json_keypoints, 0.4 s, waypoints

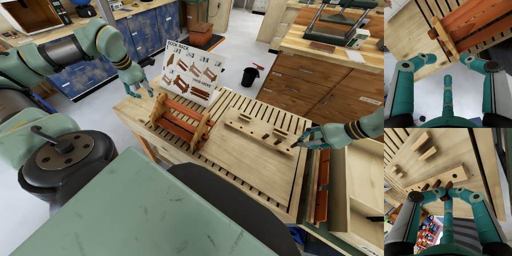R 590 -191 112, -1 41 -91, -86 -47 -21, 8, tips 0 -13 146, 8 5 144, -11 8 146. L 358 489 231, 27 0 -96, 1 -100 0, 50, tips 0 33 147, 29 -16 147, -28 -16 147. Base. Camera 86 43 611, 48 33 -81, 57 -82 0
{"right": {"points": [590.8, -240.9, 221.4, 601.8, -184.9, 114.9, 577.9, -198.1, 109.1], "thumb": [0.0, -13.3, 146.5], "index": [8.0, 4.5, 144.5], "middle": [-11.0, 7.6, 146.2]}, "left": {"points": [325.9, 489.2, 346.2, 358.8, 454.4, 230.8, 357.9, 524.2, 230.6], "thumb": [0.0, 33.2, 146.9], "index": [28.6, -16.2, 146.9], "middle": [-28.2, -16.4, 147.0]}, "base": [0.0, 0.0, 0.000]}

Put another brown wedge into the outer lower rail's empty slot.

{"right": {"points": [584.3, -229.2, 222.9, 592.0, -175.4, 115.4, 574.9, -184.8, 111.3], "thumb": [0.0, -10.6, 145.4], "index": [6.9, 3.9, 144.0], "middle": [-9.0, 3.6, 145.2]}, "left": {"points": [325.8, 489.3, 346.2, 358.7, 454.6, 230.8, 357.8, 524.1, 230.6], "thumb": [0.0, 33.3, 146.9], "index": [28.7, -16.3, 146.8], "middle": [-28.2, -16.5, 147.0]}, "base": [0.1, 0.1, 0.000]}
